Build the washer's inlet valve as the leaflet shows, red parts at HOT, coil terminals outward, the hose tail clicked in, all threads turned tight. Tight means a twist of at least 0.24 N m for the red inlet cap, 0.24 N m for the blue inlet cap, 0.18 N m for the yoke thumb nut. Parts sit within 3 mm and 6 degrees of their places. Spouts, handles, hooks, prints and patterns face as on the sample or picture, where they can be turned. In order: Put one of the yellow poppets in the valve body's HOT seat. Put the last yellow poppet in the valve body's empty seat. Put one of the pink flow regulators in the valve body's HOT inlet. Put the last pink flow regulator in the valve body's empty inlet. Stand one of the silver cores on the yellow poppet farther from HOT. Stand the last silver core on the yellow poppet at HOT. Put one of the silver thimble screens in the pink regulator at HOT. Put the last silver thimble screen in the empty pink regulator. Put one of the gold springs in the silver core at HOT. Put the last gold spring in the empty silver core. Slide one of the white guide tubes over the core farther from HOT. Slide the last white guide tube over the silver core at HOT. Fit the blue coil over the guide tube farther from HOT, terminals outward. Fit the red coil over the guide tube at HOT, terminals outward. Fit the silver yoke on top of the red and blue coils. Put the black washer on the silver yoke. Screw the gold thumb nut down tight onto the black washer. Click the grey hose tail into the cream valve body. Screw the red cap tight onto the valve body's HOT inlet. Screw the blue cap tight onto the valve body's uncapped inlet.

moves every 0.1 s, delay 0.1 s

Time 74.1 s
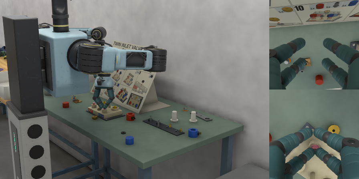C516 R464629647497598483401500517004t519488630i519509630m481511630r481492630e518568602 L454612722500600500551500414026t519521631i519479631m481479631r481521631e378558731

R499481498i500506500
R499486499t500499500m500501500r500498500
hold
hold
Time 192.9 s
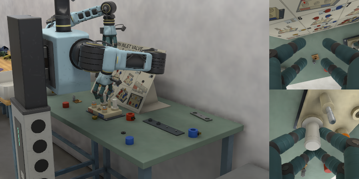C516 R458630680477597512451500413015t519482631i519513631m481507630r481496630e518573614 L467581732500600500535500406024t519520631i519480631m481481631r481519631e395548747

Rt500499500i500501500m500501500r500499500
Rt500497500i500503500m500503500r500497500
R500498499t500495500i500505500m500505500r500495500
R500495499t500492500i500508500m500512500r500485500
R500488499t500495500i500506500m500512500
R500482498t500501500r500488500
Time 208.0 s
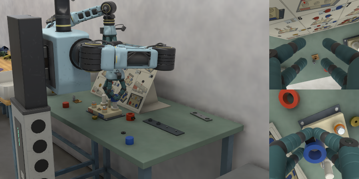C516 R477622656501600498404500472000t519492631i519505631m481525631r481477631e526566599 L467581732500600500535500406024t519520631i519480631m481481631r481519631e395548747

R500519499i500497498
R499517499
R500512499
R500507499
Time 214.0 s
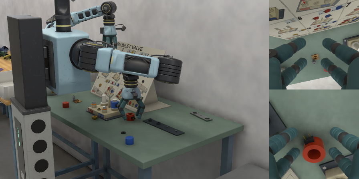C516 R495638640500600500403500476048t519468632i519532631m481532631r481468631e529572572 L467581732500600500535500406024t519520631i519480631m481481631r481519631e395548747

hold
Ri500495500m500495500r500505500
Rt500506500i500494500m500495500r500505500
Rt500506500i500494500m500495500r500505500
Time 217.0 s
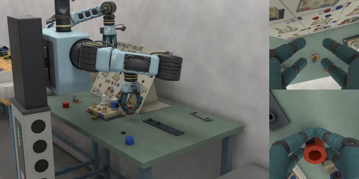C516 R495631640500600500403500476000t519496631i519508631m481525631r481478631e529569572 L467581732500600500535500406024t519520631i519480631m481481631r481519631e395548747

hold
Rt500503499i500495498m500495499r500505499
Rt500502499i500496498
Rt500501499i500496498
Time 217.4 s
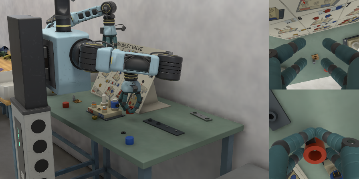C516 R495631640500600500403500476000t519496631i519507631m481525631r481478631e529569572 L467581732500600500535500406024t519520631i519480631m481481631r481519631e395548747

Ri500496498
R499499499
R499495499500498500500r500506498
R499488500501494500500
R497476502501486500500
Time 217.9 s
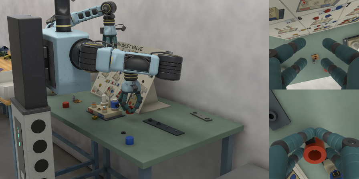C516 R495630640500600499403500475000t519495631i519508631m481525631r481477631e529569572 L467581732500600500535500406024t519520631i519480631m481481631r481519631e395548747

R494466506500477500500e502480511
R488462513500464500500
R483463520500453500500
R478471525500445500500
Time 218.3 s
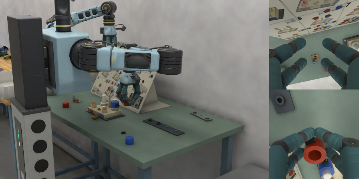C516 R493620642500600500413500450000t519495631i519508631m481525631r481477631e530564575 L467580732500600500535500406024t519520631i519480631m481481631r481519631e395548747

R476478527500442500500i500497498
R475486528500440500500
R475491529501440500500t500502499
R475495529501439501500
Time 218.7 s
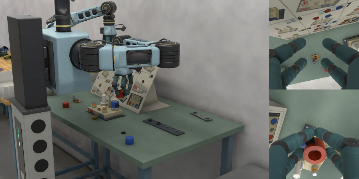C516 R486613651500600499460499408000t519495631i519508630m481525631r481477631e529560587 L467581732500600500535500406024t519520631i519480631m481481631r481519631e395548747

R475497529501439501500
R475498528501439501500
R475499528501439500500
R475499528501439500500
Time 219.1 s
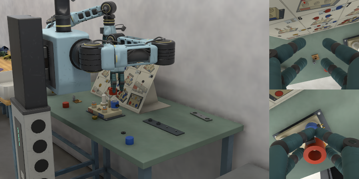C516 R478613661500600499526499403000t519495630i519508630m481525631r481477631e526560600 L467581732500600500535500406024t519520631i519480631m481481631r481519631e395548747

R475500528501439500500
R475501528501439500500
R475502528501439501500
R475503528501440501500
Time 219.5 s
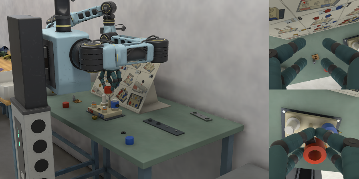C516 R470613671500600500580499440000t519495630i519508630m481525631r481477631e521560612 L467581732500600500535500406024t519520631i519480631m481481631r481519631e395548747

R476504528501441501500
R478506525501445500500
R481508521501452500500
R487511515501464500500
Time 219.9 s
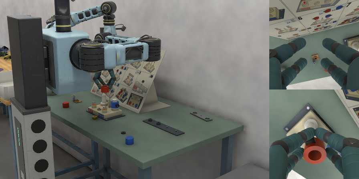C516 R463614680500600500600500499000t519495630i519508630m481525631r481477631e514561621 L467581732500600500535500406024t519520631i519480631m481481631r481519631e395548747

R492512509501476500500
R496509504
hold
R499501499500498500500
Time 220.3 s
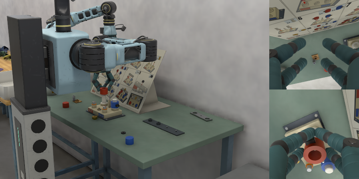C516 R460618683500600500597500526000t519495630i519508630m481525631r481477631e511562625 L467581732500600500535500406024t519520631i519480631m481481631r481519631e395548747

hold
hold
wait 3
R499501499501497500500
R499502499501495500500
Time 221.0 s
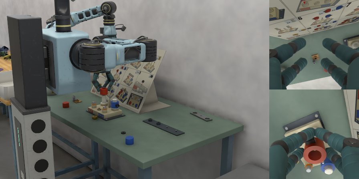C516 R460618683500600500596500527000t519495630i519508630m481525631r481477631e510563626 L467581732500600500535500406024t519520631i519480631m481481631r481519631e395548747

R499503499
R499504499
R499506499
R499508499
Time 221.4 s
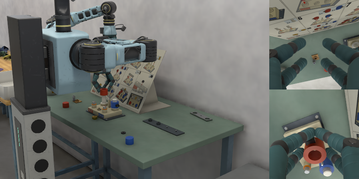C516 R460619683500600501595500531000t519495630i519508630m481525631r481477631e510563626 L467581732500600500535500406024t519520631i519480631m481481631r481519631e395548747

R499511499
R500515499
R500518499
R500519499
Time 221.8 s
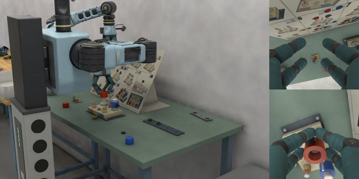C516 R460623683500600501595500531000t519495630i519508630m481525631r481477631e510564626 L467581732500600500535500406024t519520631i519480631m481481631r481519631e395548747

R500516498
R500513498
hold
hold
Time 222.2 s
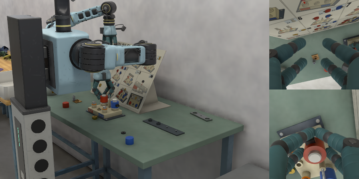C516 R460628683500600500595500531000t519495630i519508630m481525631r481477631e510567626 L467581732500600500535500406024t519520631i519480631m481481631r481519631e395548747

hold
R499500499
hold
hold
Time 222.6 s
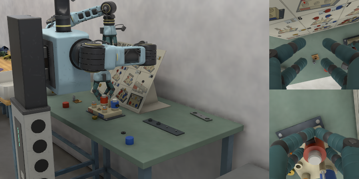C516 R460629683500600501595500531000t519495630i519508630m481525631r481477631e510567626 L467581732500600500535500406024t519520631i519480631m481481631r481519631e395548747

R500500499t500499500i500498499m500495499r500505499
Rt500489501i500508501m500499500r500500499
Rt500478501i500520501m500504500r500495500
Rt500475500i500523501m500506500r500493500
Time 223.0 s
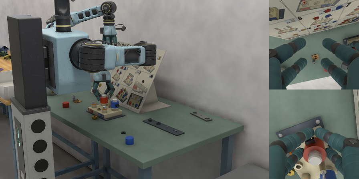C516 R460629683500600501595500531005t519490631i519511631m481525631r481476631e510567626 L467581732500600500535500406024t519520631i519480631m481481631r481519631e395548747

R500497499m500506500r500493500
R499493499t500492500
R499485499t500498500m500501500r500498500
R499480498i500501500
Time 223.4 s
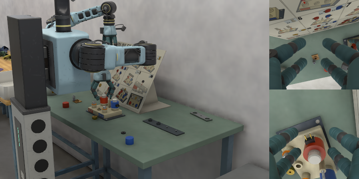C516 R460628683500600501595500531046t519468631i519531631m481531631r481470631e510567626 L467581732500600500535500406024t519520631i519480631m481481631r481519631e395548747

R500480498
R500484499t500501500i500499500
R500490499
hold
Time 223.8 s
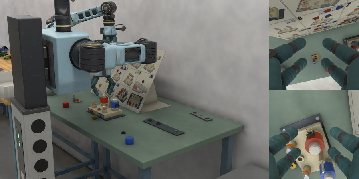C516 R460623683500600501595500531046t519469631i519531631m481531631r481469631e510564626 L467581732500600500535500406024t519520631i519480631m481481631r481519631e395548747

hold
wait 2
Rt500498500i500502500m500502500r500498500
Rt500490502i500510502m500510502r500490502
Rt500477502i500523502m500523502r500477502
